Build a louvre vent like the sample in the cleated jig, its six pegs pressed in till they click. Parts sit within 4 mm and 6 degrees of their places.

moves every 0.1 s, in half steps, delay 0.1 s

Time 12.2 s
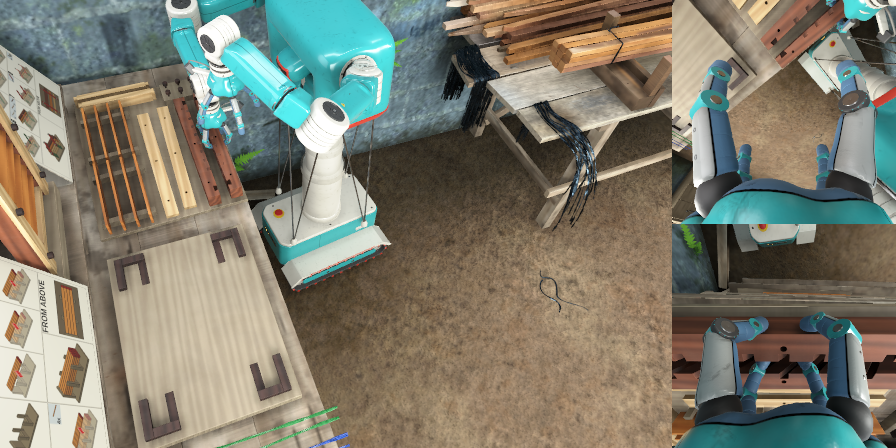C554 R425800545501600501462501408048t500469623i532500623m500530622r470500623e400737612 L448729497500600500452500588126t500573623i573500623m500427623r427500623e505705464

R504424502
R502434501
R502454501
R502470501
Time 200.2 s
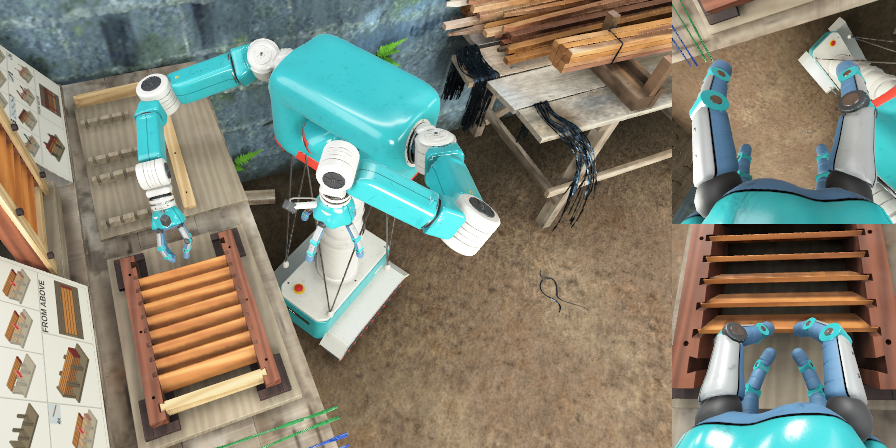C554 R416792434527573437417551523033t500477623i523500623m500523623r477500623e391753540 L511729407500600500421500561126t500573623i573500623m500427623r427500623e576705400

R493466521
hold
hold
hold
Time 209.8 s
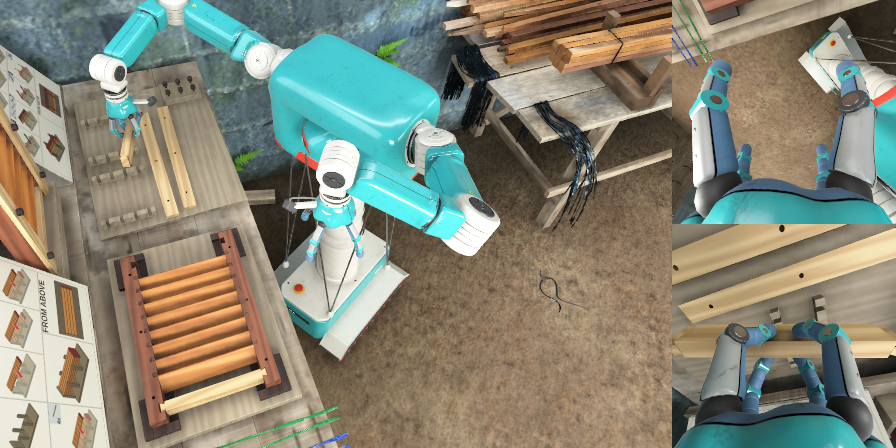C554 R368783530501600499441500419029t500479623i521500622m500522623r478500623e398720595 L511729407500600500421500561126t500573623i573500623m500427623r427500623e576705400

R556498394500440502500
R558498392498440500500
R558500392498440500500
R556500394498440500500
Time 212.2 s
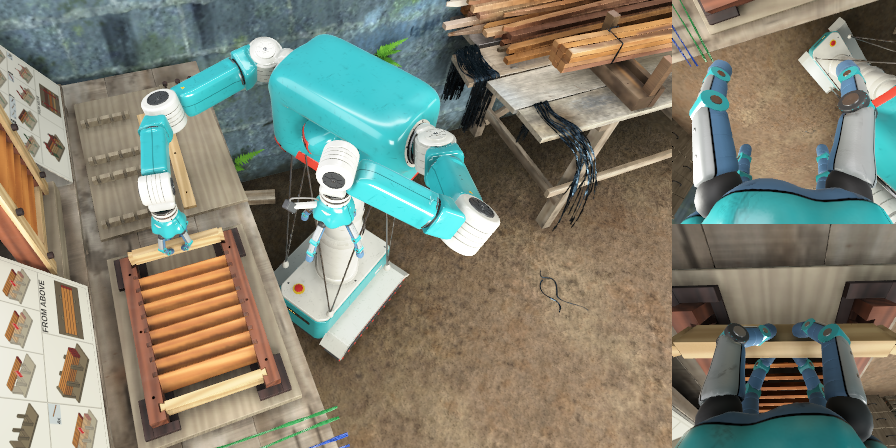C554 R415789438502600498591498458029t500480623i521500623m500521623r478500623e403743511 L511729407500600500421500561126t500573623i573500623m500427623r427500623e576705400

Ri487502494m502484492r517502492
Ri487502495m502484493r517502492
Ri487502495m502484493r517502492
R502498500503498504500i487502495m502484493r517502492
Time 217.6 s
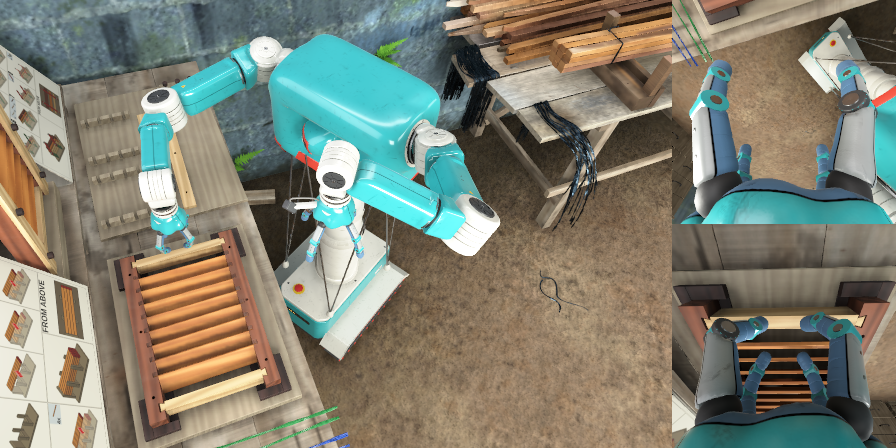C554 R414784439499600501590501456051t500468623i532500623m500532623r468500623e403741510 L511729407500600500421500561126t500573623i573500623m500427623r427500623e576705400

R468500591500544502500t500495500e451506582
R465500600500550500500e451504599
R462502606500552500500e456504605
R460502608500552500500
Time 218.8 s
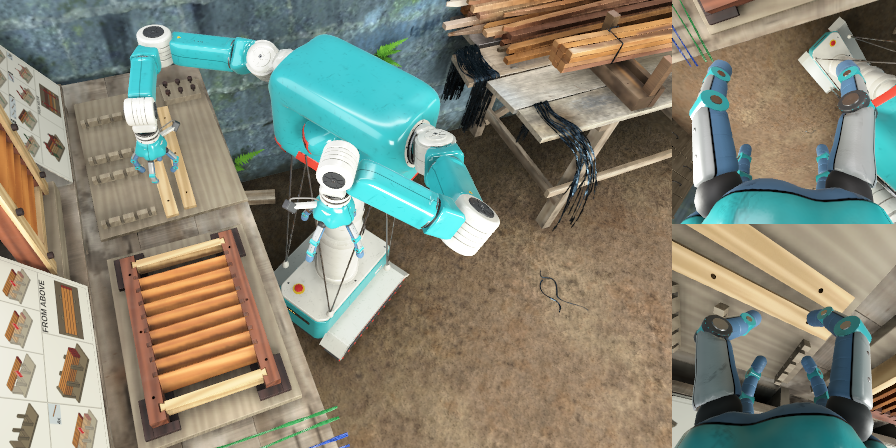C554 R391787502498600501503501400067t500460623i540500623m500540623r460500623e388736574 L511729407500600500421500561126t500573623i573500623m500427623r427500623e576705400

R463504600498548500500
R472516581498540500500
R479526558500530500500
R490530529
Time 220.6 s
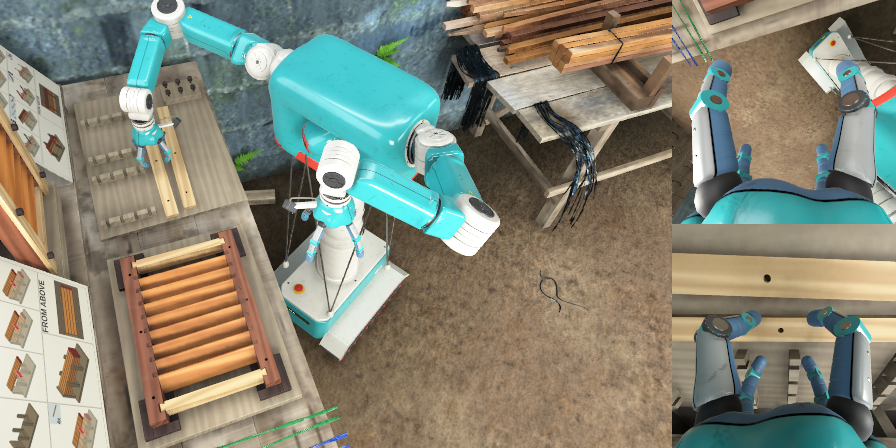C554 R382803526501600501462501407067t500459623i540500623m500540623r460500623e396728594 L511729407500600500421500561126t500573623i573500623m500427623r427500623e576705400

R500528500
R502518500
R502508502
hold
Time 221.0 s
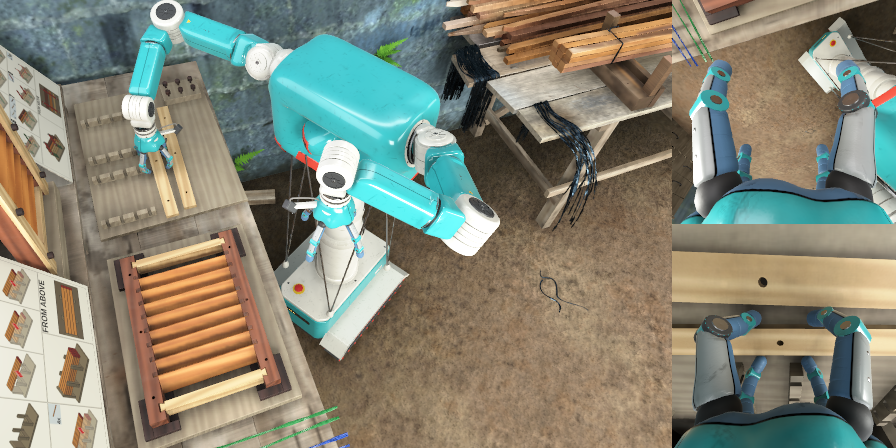C554 R382808526501600501462501407067t500459623i540500623m500540623r460500623e395732593 L511729407500600500421500561126t500573623i573500623m500427623r427500623e576705400

hold
Rt500504500i496500500m500496500r504500500
Rt500505500i495500500r505500500
Rt500505500m500495500
Rt500505500i496500500m500495500r505500500
Rt500505500i496500500r505500500
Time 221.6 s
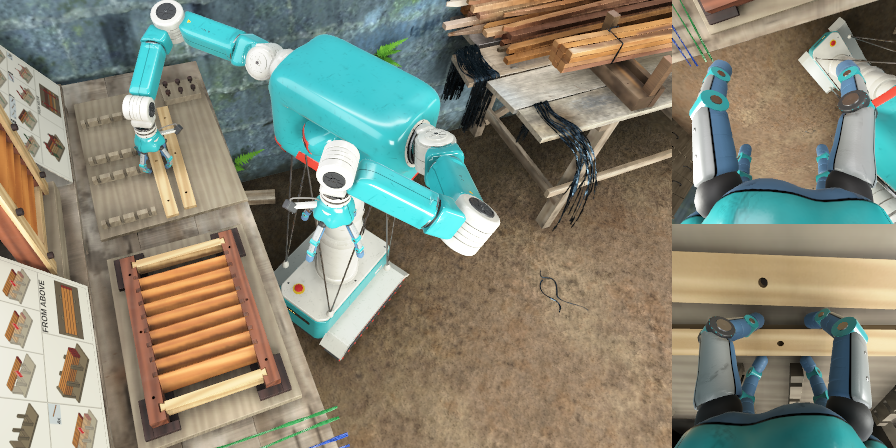C554 R382808526500600501462501407059t500464623i536500623m500537623r463500623e395732593 L511729407500600500421500561126t500573623i573500623m500427623r427500623e576705400

Rt500505500i496500500m500496500r505500500
Rt500499500i496500500m500496500r505500500
Ri496500500m500501500r500500501
Rt500503499i498500500m500498500r503500500
Rt500509498i491500498m500491498r510500498
Rt500513496i485500495m500484495r516500495
Rt500513496i483500494m500483495r518500494
hold
Rt500511497i485500495
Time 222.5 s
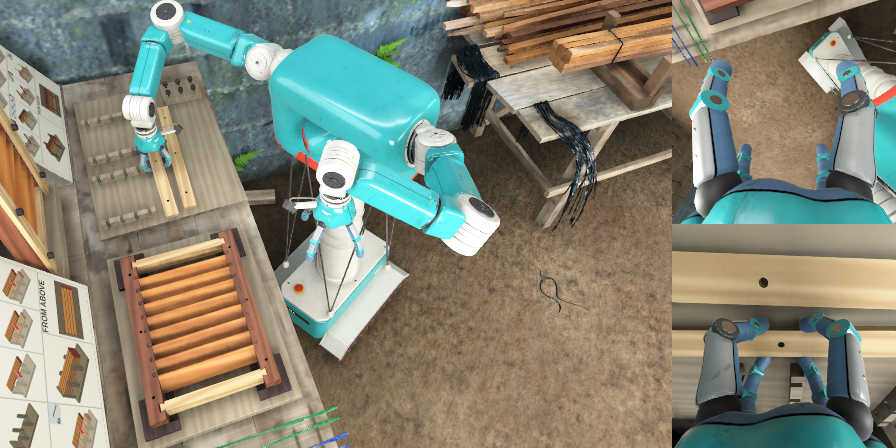C554 R382808526501600501462501407049t500470623i531500622m500532622r468500622e395732593 L511729407500600500421500561126t500573623i573500623m500427623r427500623e576705400

Rr516500495
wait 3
R500480500
R500458500
R500430500
R500412500
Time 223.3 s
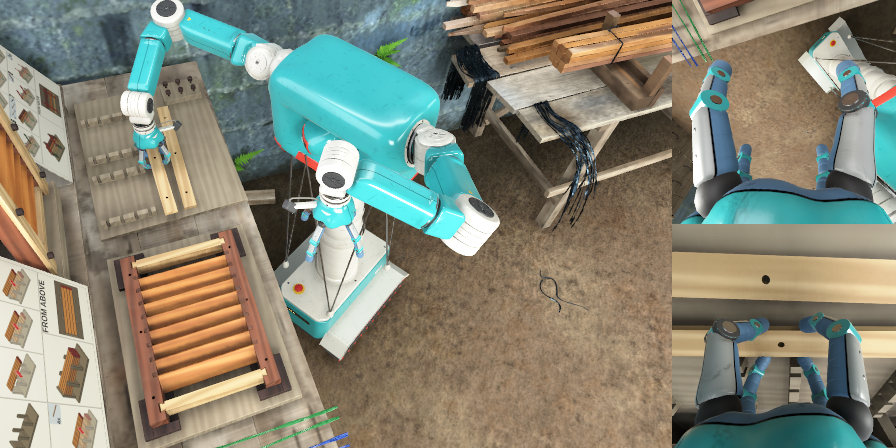C554 R382803526501600501462502408049t500470623i531500622m500532622r468500623e395730593 L511729407501600500421500561126t500573623i573500623m500427623r427500623e576705400

R493406495500506500500
R480416485500512500500
R454448468500524500500e482514467
R434480451500536500500e469536442
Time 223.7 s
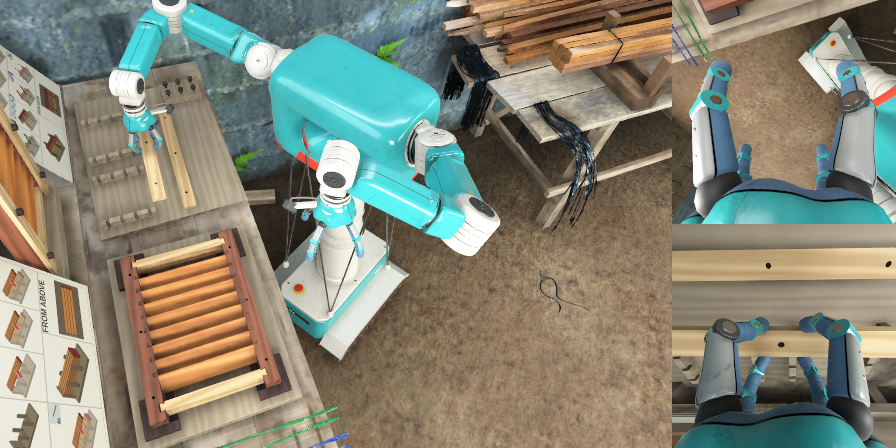C554 R378785523501600501456501410049t500470623i531500622m500532622r468500623e396724593 L511729407500600500421500561126t500573623i573500623m500427623r427500623e576705400

R434496451502538500500e470546438
R447498461502530500500e479534447
R463496473500522500500
R478496483500514500500
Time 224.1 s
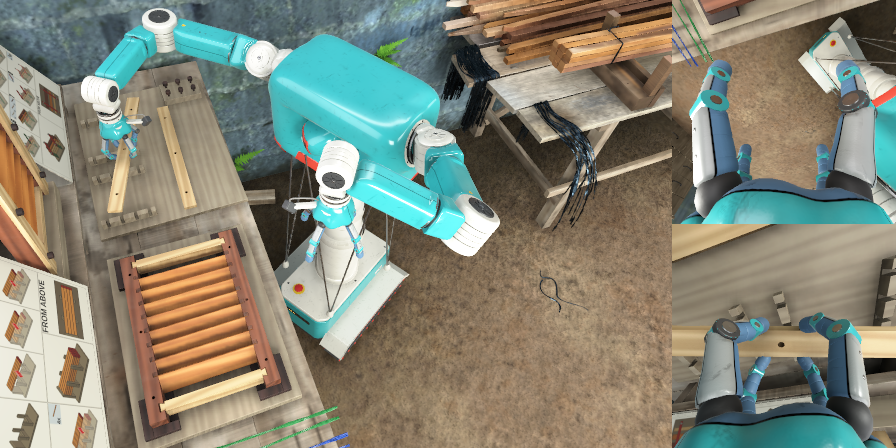C554 R365785514501600502436503424049t500470623i531500622m500532622r468500623e391731582 L511729407500600500421500561126t500573623i573500623m500427623r427500623e576705400

R489498493
R496498499500502502500
hold
hold
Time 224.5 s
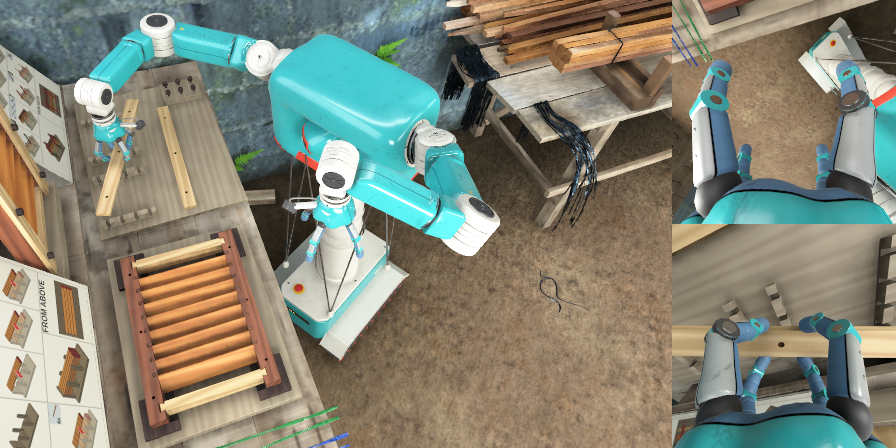C554 R363785512501600502432502427049t500470623i531500622m500532622r468500623e389733578 L511729407500600500421500561126t500573623i573500623m500427623r427500623e576705400

B499500501
B492500510
B480499526
R506494503 L509494507 B467499544
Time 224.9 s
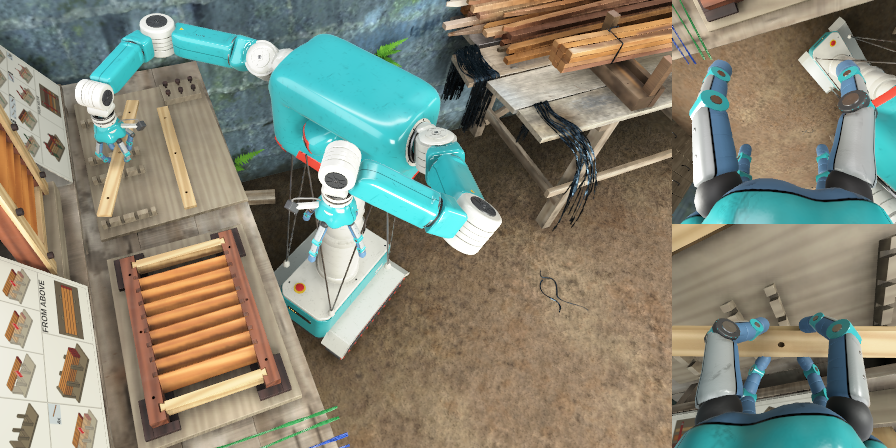C554 R364785511501600502433503425049t500470623i531500622m500532622r468500623e390733578 L513730408501600501420500560126t500573623i573500623m500427623r427500623e578705401

R506492503 B458500555
B454501563
R500498498 B455502568
L501500498 B462503565
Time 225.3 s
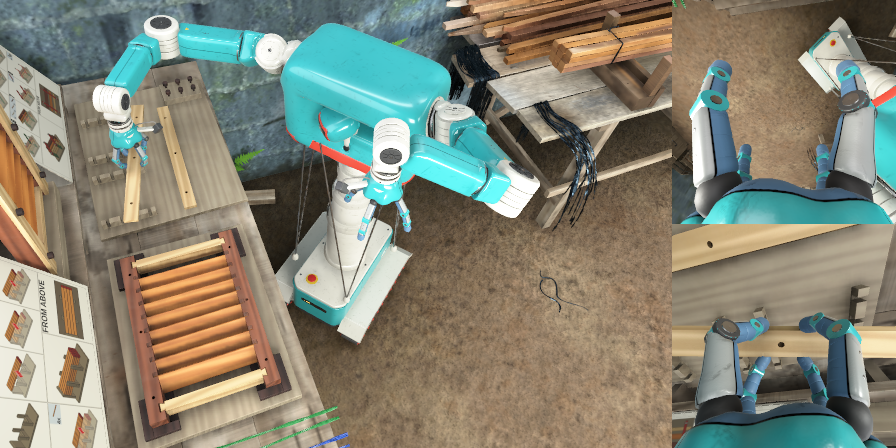C554 R376785506501600502443502418049t500470623i531500622m500532622r468500623e392733575 L538729424500600500413500549126t500573623i573500623m500427623r427500623e601705423

B472504556
B487505542
Ri485501495r516501495 B500506536
R500500494i485501495r516501495 B510506532
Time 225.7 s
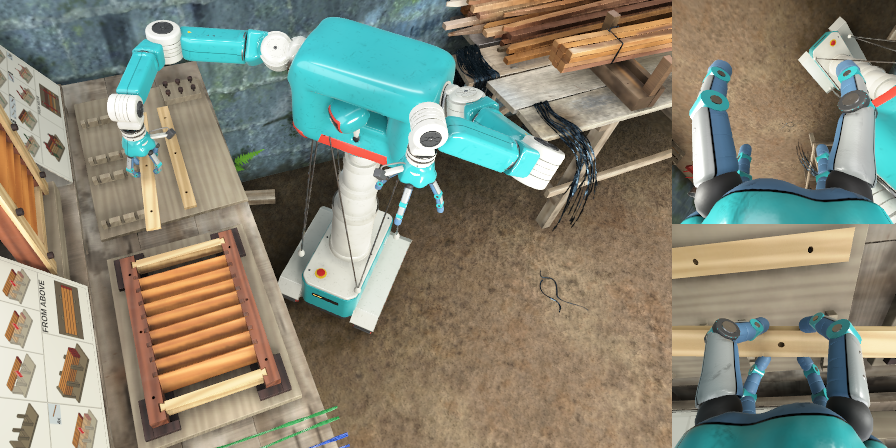C554 R385784497500600502453502412049t500470623i531500622m500532622r468500623e394733569 L556729433500600500408500539126t500573623i573500623m500427623r427500623e619705441

Ri485501495r516501495 B519506535
Ri485501495r516501495 B527508536
Ri485501495r516501495 L500500496 B533509540
Rt500512496i485501495r516501495 B537509547
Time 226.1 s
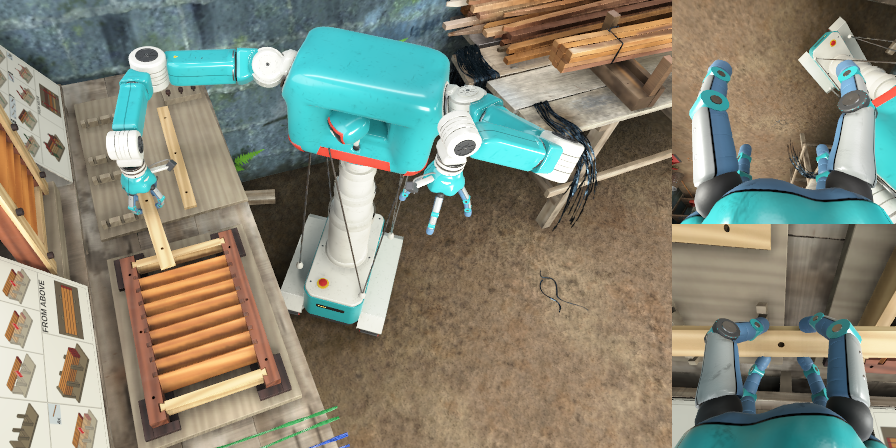C554 R392785464500600502467502405049t500470623i531500622m500532622r468500623e390733540 L570729427500600500403500524126t500573623i573500623m500427623r427500623e631705447

Ri485501495r516501495 B539511550
Ri485501495r516501495 B537513548
Ri485502495r516502495 B533514542
Ri485502495r516502495 B528516530
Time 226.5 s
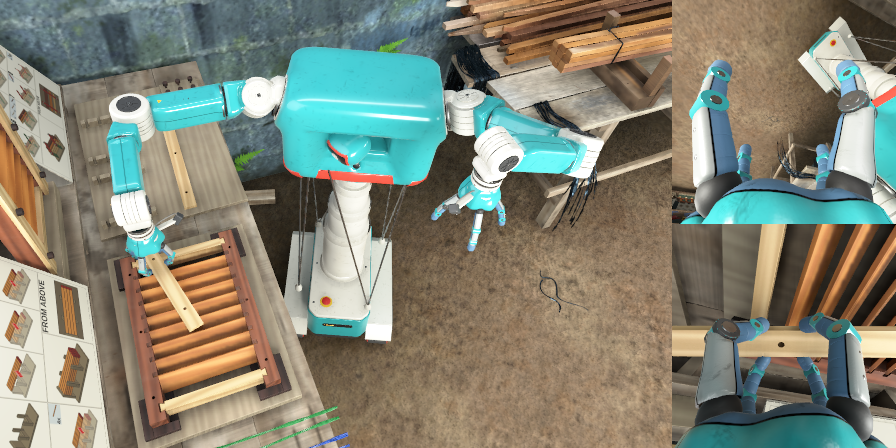C554 R406785419500600502488502401049t500470623i531500622m500532622r468500623e389733494 L588729420500600501400500504126t500573623i573500623m500427623r427500623e644705451

Ri485502495r516502495 B520518514
R497496506i485502495r516502495 L496496504 B512519500
R498494507i485502495r516502495 L498496504
R497494508i485502495r516502495 L498494507
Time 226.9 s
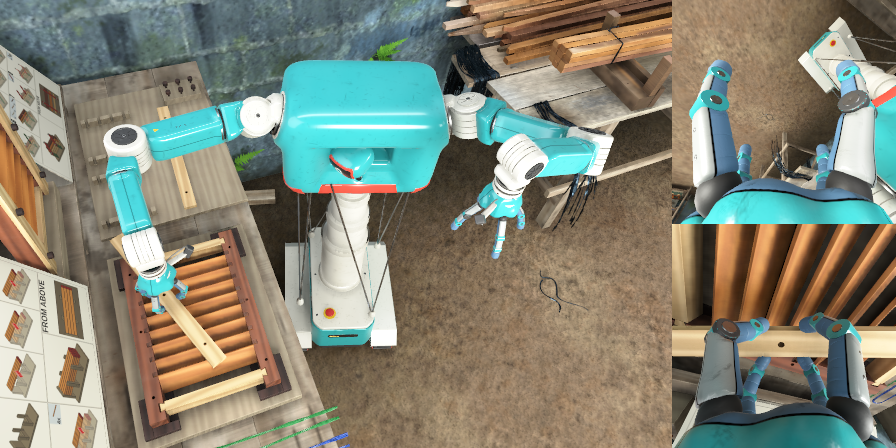C554 R415785400499600503496503400049t500470623i531500622m500532622r468500623e392733467 L595730415500600501400500496126t500573623i573500623m500427623r427500623e650705454

R498496507499500499500i485502495r516502495
Ri485502495r516502495
R501496499i485502495r516502495
Ri485502496r516502496
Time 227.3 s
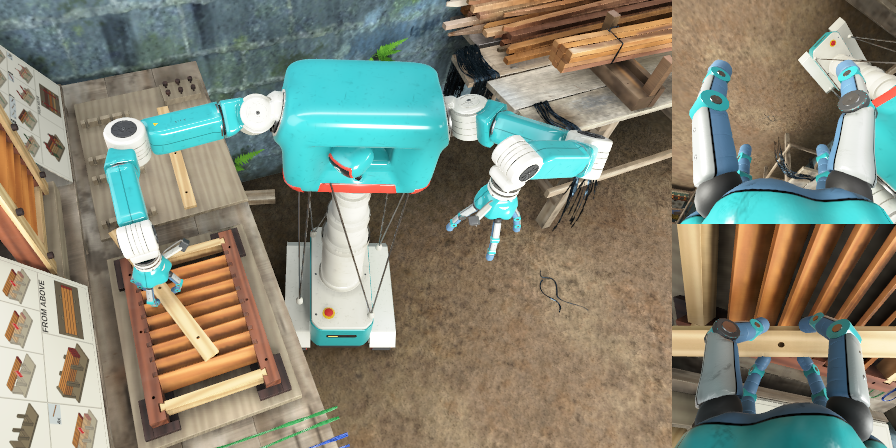C554 R412785404500600502493502400049t500470623i531500622m500532622r468500623e391733472 L593729414500600501400500498126t500573623i573500623m500427623r427500623e648705450

Ri485502496r516502496
Ri485502495r516502495
Ri485502495r516502495 L501498501
Ri485502495r516502495
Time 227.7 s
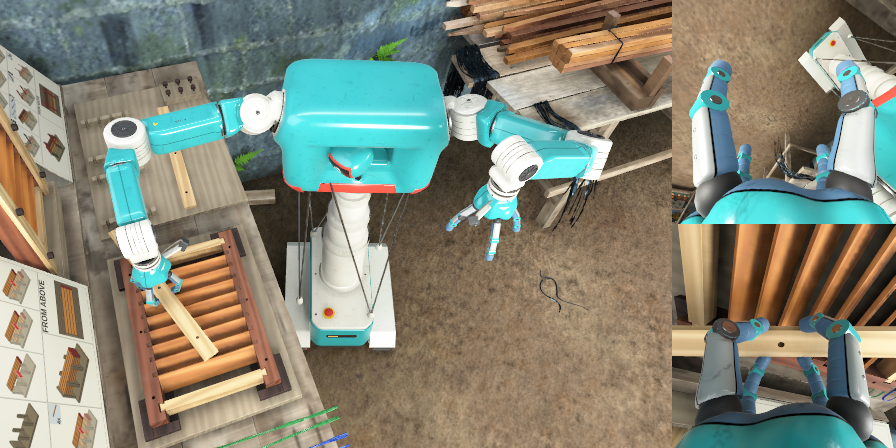C554 R412785404500600502493502400049t500470623i530500623m500532622r468500623e391733472 L593729414500600501400500498126t500573623i573500623m500427623r427500623e648705450

R497498494500504500500i485502495r516502495 B500500500
R489498474500512500500i485502495r516502495
R478504446500522500500i485502495r516502495
R468504422499534499500i485502495r516502495
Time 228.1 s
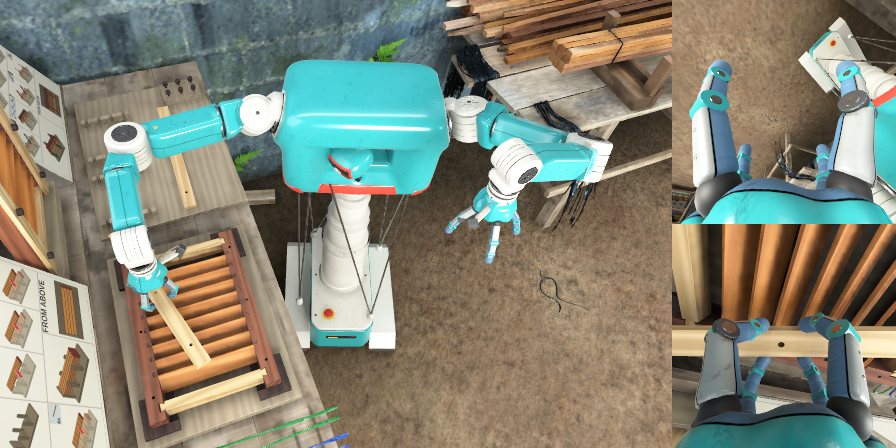C554 R409785399500600502486502401049t500470623i530500623m500532622r468500623e391734470 L592730413500600501400500499126t500573623i573500623m500427623r427500623e648705448

R466508410497540500500i485502495r516502495 L501494507
R471520419499534501500i485502495r516502495 L501498501
R480526445499524501500i485502495r516502495
R489524477499512501500i485502495r516502495
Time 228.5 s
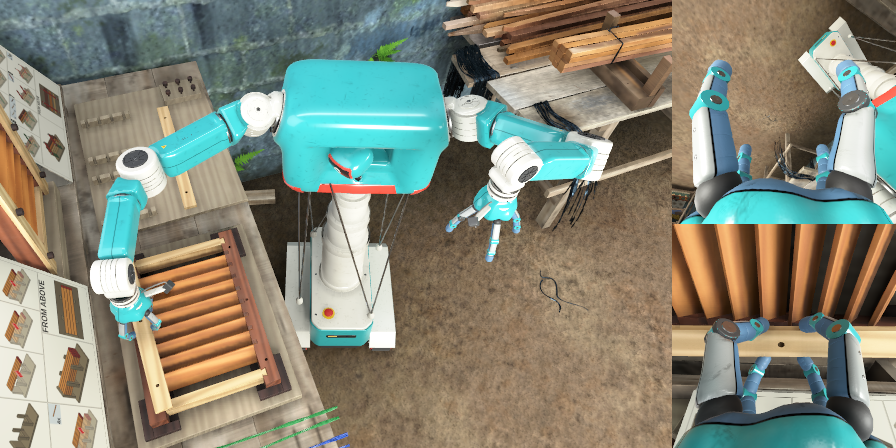C554 R403789382501600502462502407049t500470623i530500623m500532622r468500623e401739455 L593729414500600501400500499126t500573623i573500623m500427623r427500623e648705449

R494520500i485502495r516502495
R496512504i485502495r516502495 L499496501
R497502503i486502495r516502495
Ri486503495r516503495
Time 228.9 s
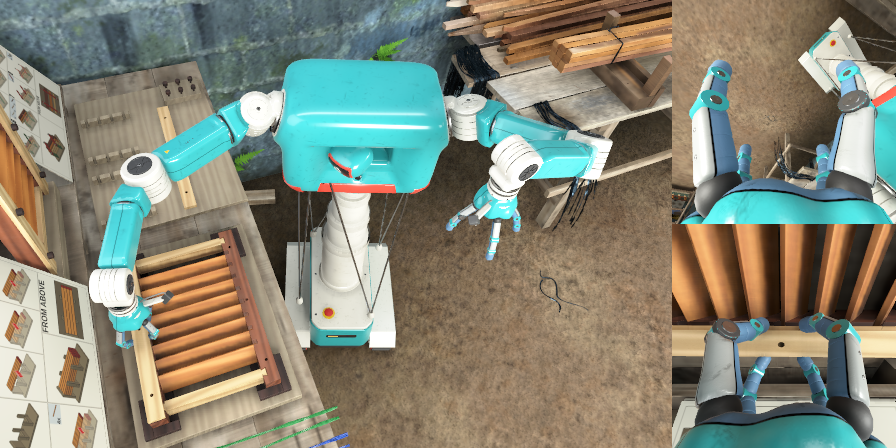C554 R402793380501600501460501409049t500470623i530500623m500532622r468500623e404741452 L593729414500600501400500498126t500573623i573500623m500427623r427500623e648705450

Ri485503495r516503495 L500498503
Ri486503495r516503495
Ri486503495r516503495
Ri486503495r516503495
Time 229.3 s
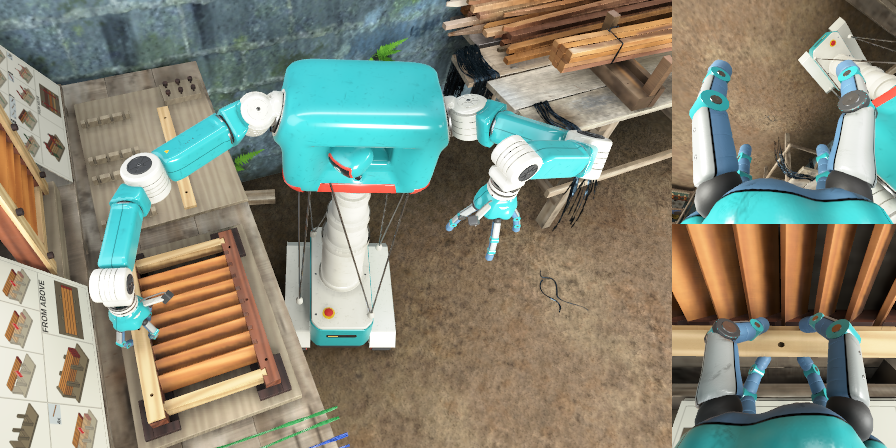C554 R402793381501600501460501408049t500470623i530500623m500532622r468500623e403741452 L593729414500600501400500498126t500573623i573500623m500427623r427500623e648705450

Ri486503496r516503495
Ri486503496r516503495
Ri486503496r516503495
R500498503500502500500i485503495r516503495
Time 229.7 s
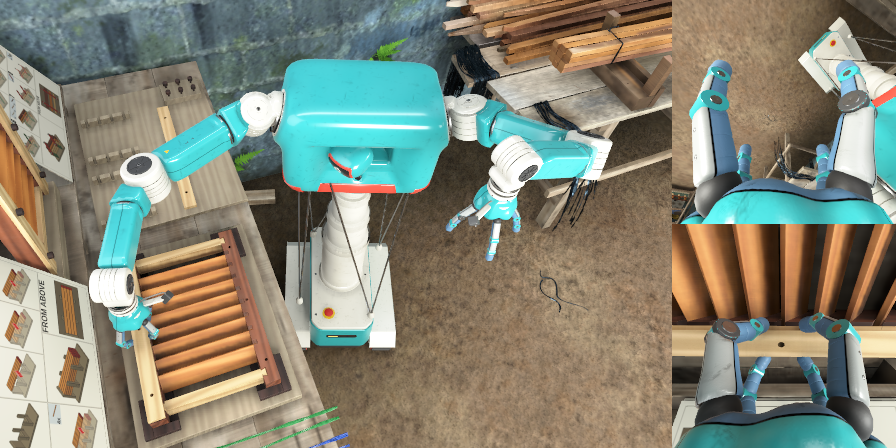C554 R402793380501600501460501408049t500470623i531500623m500532622r468500623e403741452 L593729414500600501400500498126t500573623i573500623m500427623r427500623e648705450

R499498504501502499500i485503495r516503495
R499500504503500500500i485503495r516503495
R499504501503500500500i485503495r516503495
R500506500i485503495r516503495
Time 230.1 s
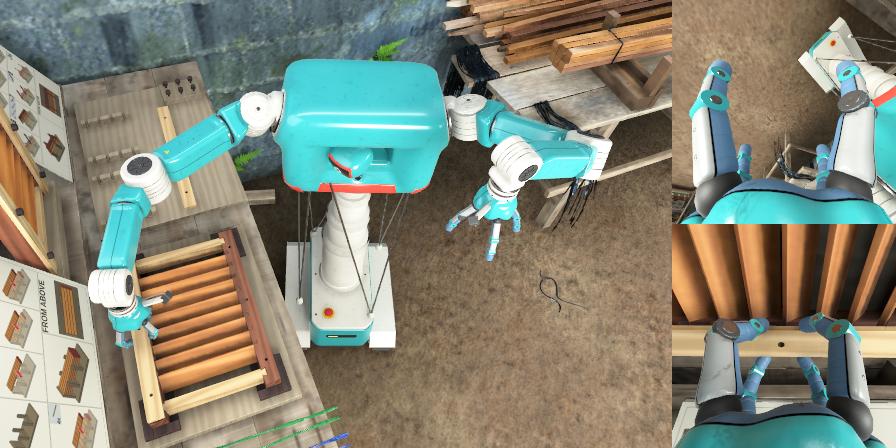C554 R402794381501600503459503409049t500470623i531500623m500532622r468500623e404742452 L593729414500600501400500498126t500573623i573500623m500427623r427500623e648705450

R501504501i485503495r516503495
R500504503i485503495r516503495
R500502503i485503495r516503495
R501502501i486503495r516503495
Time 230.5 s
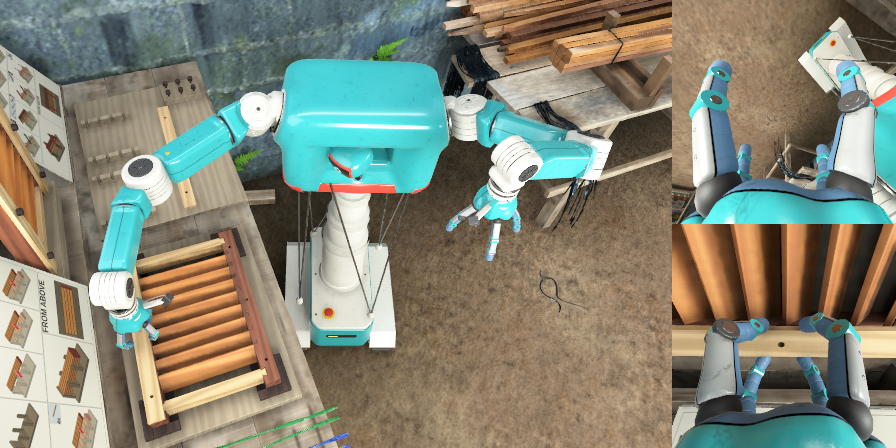C554 R402795381501600503459503409049t500470623i531500623m500532622r468500623e404742452 L593729414500600501400500498126t500573623i573500623m500427623r427500623e648705450

Ri486503495r516503495
Ri486503495r516503495
Ri486503496r516503495
Ri486503496r516503495
Rt500507498i491502498m500490498r510502498
Rt500501500i498500500m500498500r502500500
Rt500499500i501500500m500501500r499500500
Rt500498500i502500500m500502500r498500500
Rt500497500i503500500m500503500r497500500
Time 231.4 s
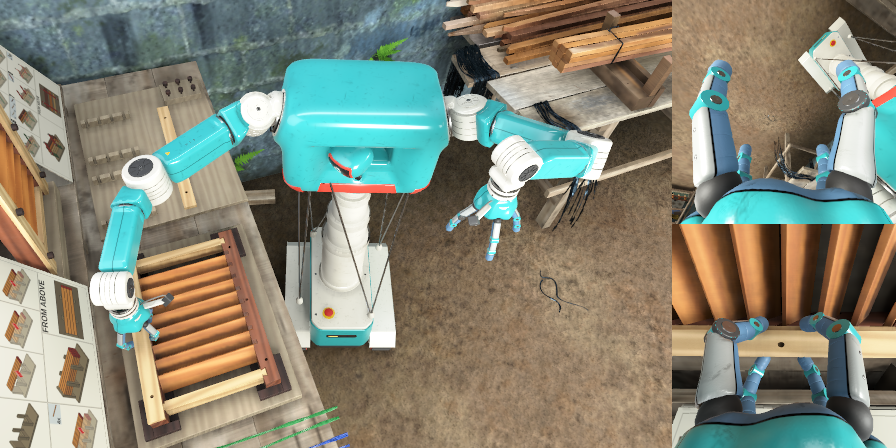C554 R402795381501600503459503409052t500468623i532500623m500533623r466500623e404743452 L593729414500600501400500498126t500573623i573500623m500427623r427500623e648705450

Rt500493500i506500500m500506500r494500500
Rt500492500i508500500m500508500r493500500
Rt500494500i506500500m500506500r495500500
Rm500502500r498500500
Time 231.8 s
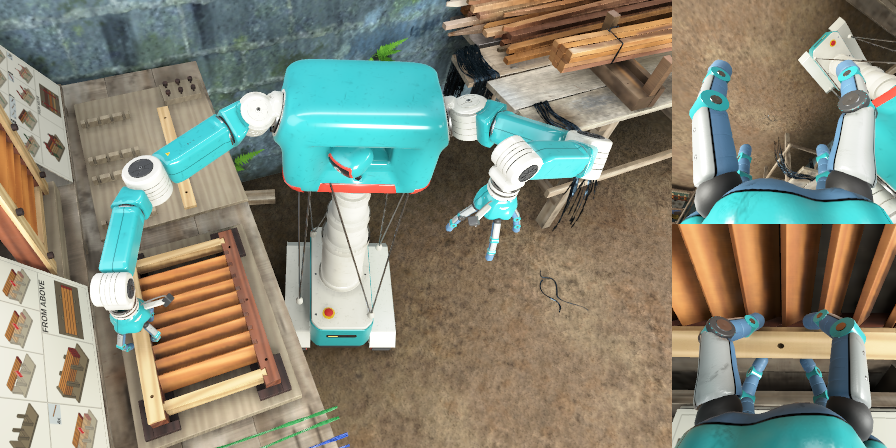C554 R402796381501600503459503409063t500462623i537500623m500539623r461500623e404743452 L593729414500600501400500498126t500573623i573500623m500427623r427500623e648705450

hold
R499488501
R499470501
R498450513
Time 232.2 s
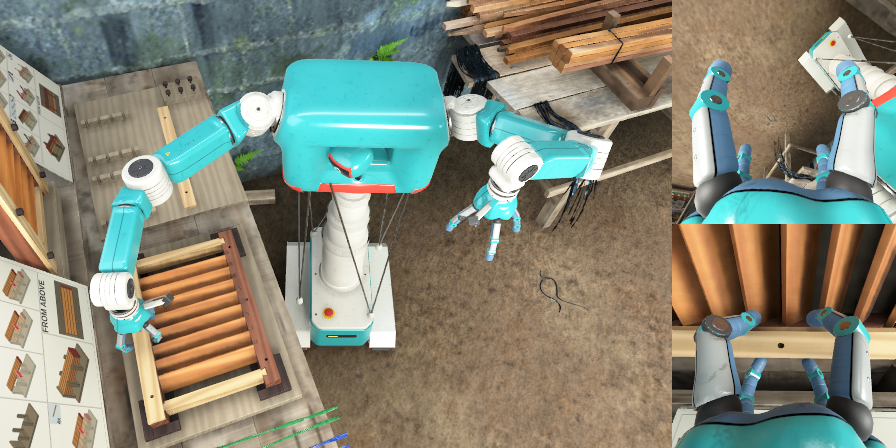C554 R402795381501600503459503409069t500459623i540500623m500541623r459500623e404743452 L593729414500600501400500498126t500573623i573500623m500427623r427500623e648705450

R499440537500494500500
R495448564500488500500
R493472590499484499500e440468591
R492490607499484499500
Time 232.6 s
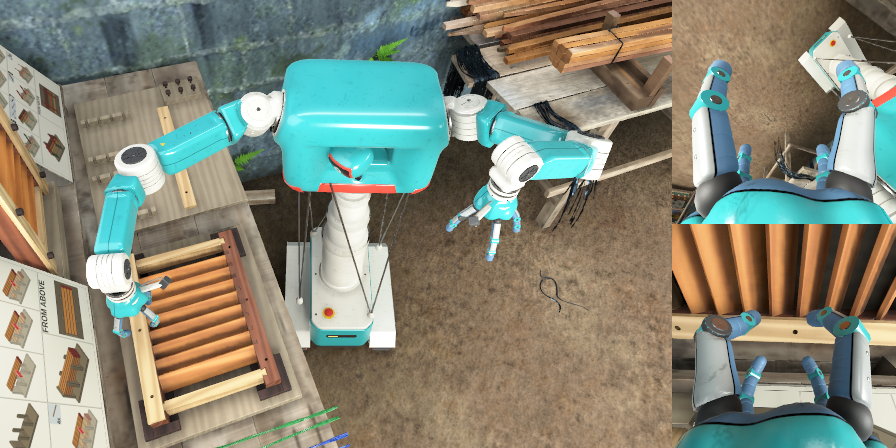C554 R402785388501600503463503407068t500459623i540500623m500541623r459500623e398738458 L593729414500600501400500498126t500573623i573500623m500427623r427500623e648705450

R494496614500482500500
R495498607500482500500
R495498590500484500500
R496498571501488499500
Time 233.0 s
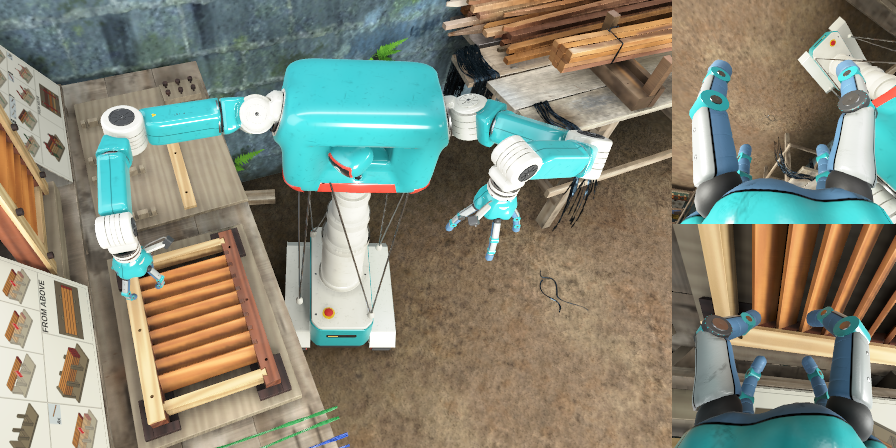C554 R400784411500600502475502403068t500459623i540500623m500541623r459500623e388728481 L593729414500600501400500498126t500573623i573500623m500427623r427500623e648705450

R496498548500492497500
R498498530
R500498514500498500500
hold
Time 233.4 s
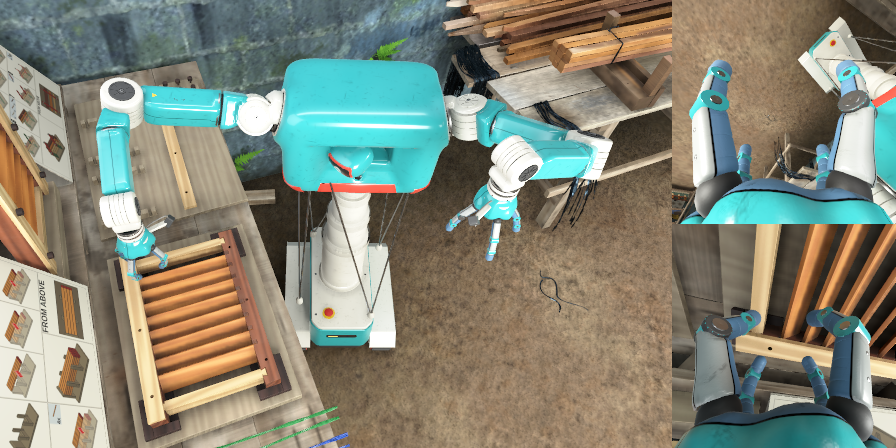C554 R399784422501600502481502402068t500459623i540500623m500541623r459500623e387719492 L593729414500600501400500498126t500573623i573500623m500427623r427500623e648705450

hold
hold
hold
B500500498
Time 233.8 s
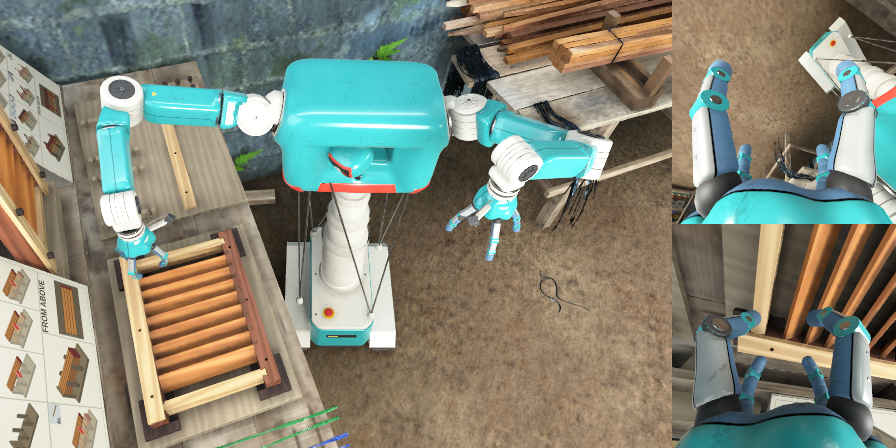C554 R399784423501600502482502402068t500459623i540500623m500541623r459500623e387719492 L593729414500600501400500498126t500573623i573500623m500427623r427500623e648705450

B499500489
B498500474
R497496506 L499496504 B497500460
R497498506 L497496503 B497498448
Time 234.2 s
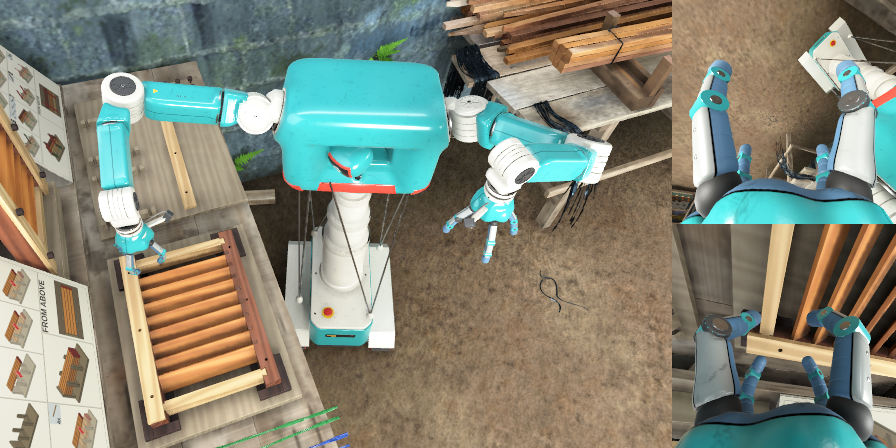C554 R397784428501600502478502402068t500459623i540500623m500541623r459500623e386719498 L590729412500600501400500502126t500573623i573500623m500427623r427500623e646705446

B496497437
R499498502 L497498497 B495496429
B495494426
B496491426
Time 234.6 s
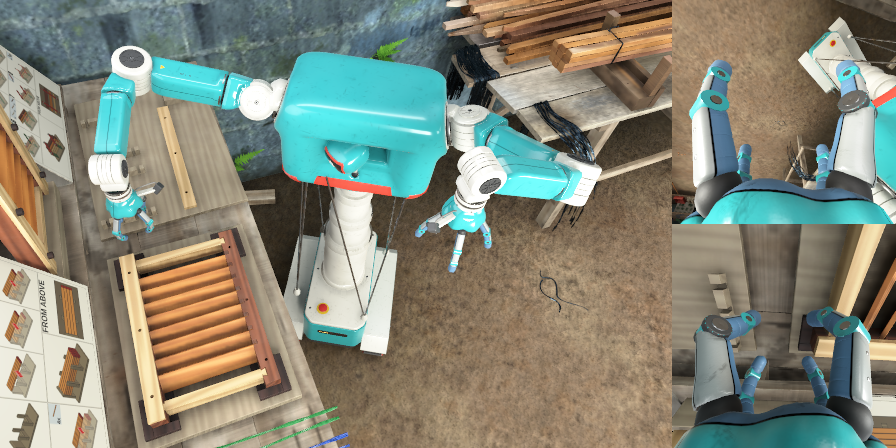C554 R385784454501600502462502407068t500459623i540500623m500541623r459500623e387719524 L573729406500600501402500519126t500573623i573500623m500427623r427500623e634705429

B496489427
B496488434
B497485444
B499483456
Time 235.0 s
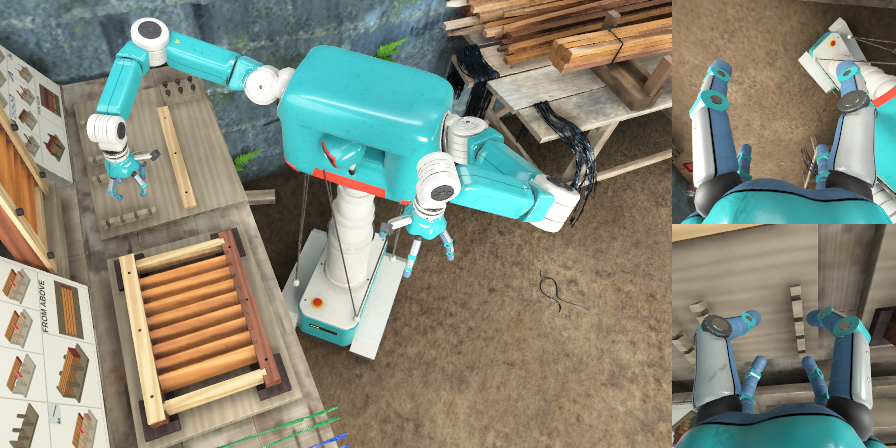C554 R378784484501600502446502416068t500459623i540500623m500541623r459500623e393719553 L553729402500600500407500537126t500573623i573500623m500427623r427500623e618705413

B500482473
R501500498 L502498501
R503496499 L506498502
R502496501
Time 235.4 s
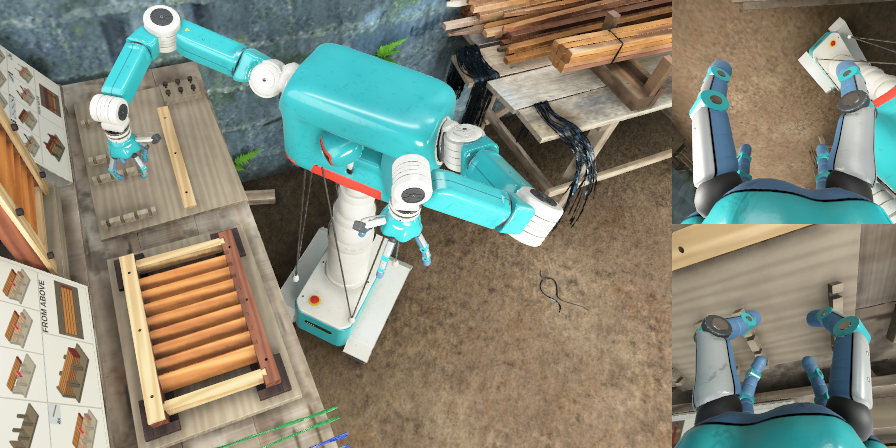C554 R376784497502600502438502421068t500459623i540500623m500541623r459500623e397719565 L543729400501600501411500545126t500573623i573500623m500427623r427500623e609705406

hold
hold
hold
hold
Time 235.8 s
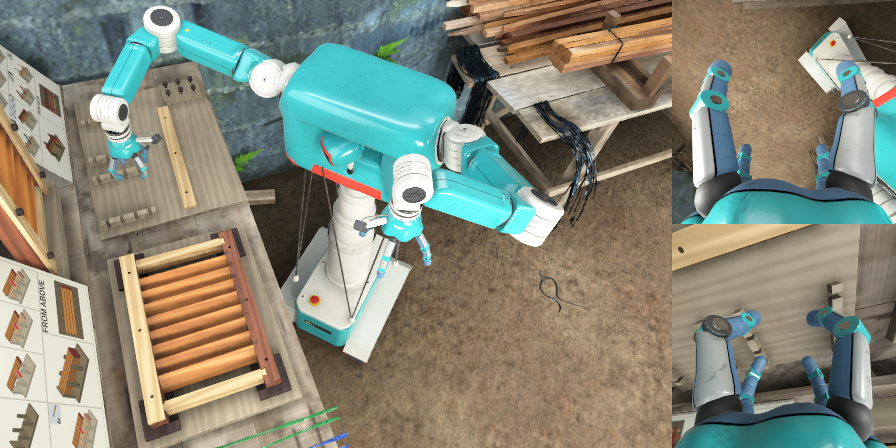C554 R376784497501600502438502421068t500459623i540500623m500541623r459500623e397719565 L544729400500600500411500545126t500573623i573500623m500427623r427500623e609705406

hold
hold
R509498518500496500500 B500500500
R518500540500494500500
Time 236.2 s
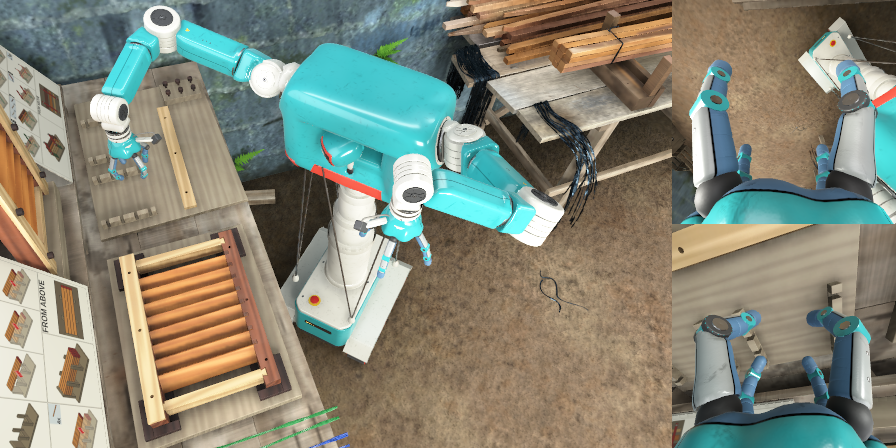C554 R376784497501600502438502421068t500459623i540500623m500541623r459500623e397719565 L544729400500600500411500545126t500573623i573500623m500427623r427500623e609705406

R528502566499490502500
R538506582497486501500
R541506592497482501500
R543506592499482502500
